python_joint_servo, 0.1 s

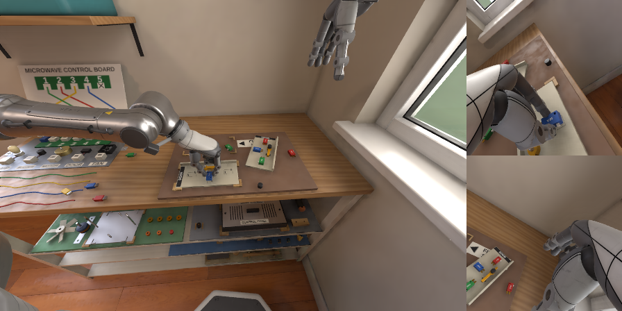R joints 111 69 -61 99 -88 97 -125, 537 -166 337, 0 0 -100, 100 0 0, 104, tips 9 -10 133, 25 112 135, 7 113 135, -11 113 131. L joints 84 74 -74 140 96 -45 4, 467 106 49, 0 -1 -100, -18 98 0, 4, tips 16 -37 134, 18 -65 136, 7 -48 68, -11 -46 60. Torso joints 529. Camera 139 6 416, 75 5 -66, 7 -100 0
right.servo_j([1.942, 1.207, -1.059, 1.720, -1.542, 1.701, -2.175])
right.gripper.move(0.104)
right.move_thumb(0.009, -0.010, 0.133)
right.move_index(0.025, 0.112, 0.135)
right.move_middle(0.007, 0.113, 0.135)
right.move_ring(-0.011, 0.113, 0.131)
left.servo_j([1.461, 1.298, -1.291, 2.444, 1.669, -0.789, 0.075])
left.gripper.move(0.004)
left.move_thumb(0.016, -0.037, 0.134)
left.move_index(0.018, -0.065, 0.136)
left.move_middle(0.007, -0.048, 0.068)
left.move_ring(-0.011, -0.046, 0.060)
torso.move(0.529)

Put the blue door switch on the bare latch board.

left.servo_j([1.454, 1.302, -1.295, 2.453, 1.617, -0.777, 0.131])
left.gripper.move(0.000)
left.move_thumb(0.018, -0.054, 0.128)
left.move_index(0.020, -0.047, 0.130)
left.move_ring(-0.011, -0.046, 0.061)
